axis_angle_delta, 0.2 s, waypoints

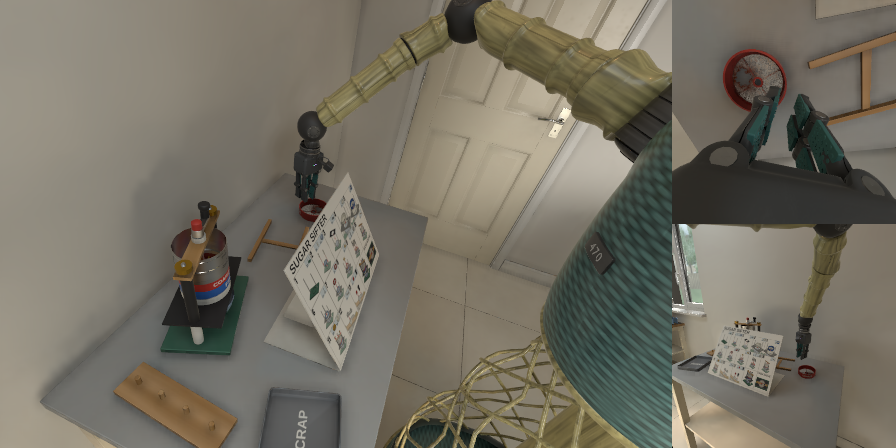R 751 -490 110, 0 1 -100, 48 88 1, 22. Base. Camera 488 408 720, 12 -78 -61, -96 -26 14

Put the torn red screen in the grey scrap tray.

position: 0.0 0.0 -1.1
base: 0.0 0.0 0.0
